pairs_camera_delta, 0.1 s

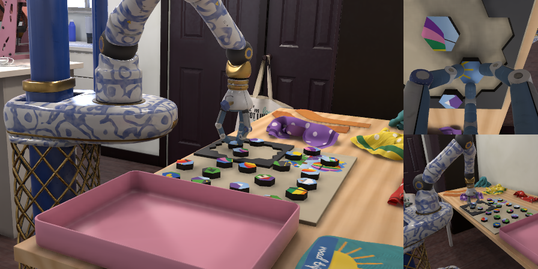R 100 13 1371, -2 97 25, -56 -22 80, 27, tips 0 -20 145, 20 11 146, -19 11 146. Base. Camera 382, 3 -97 -24

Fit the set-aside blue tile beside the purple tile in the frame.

position x=+4 y=-15 z=-3 grip=-15 thumb thumb_x=+0 thumb_y=+7 thumb_z=-2 index index_x=-10 index_y=-6 index_z=-4 middle middle_x=+10 middle_y=-5 middle_z=-4 | base forward=+0 left=+0 turn_left=+0.0
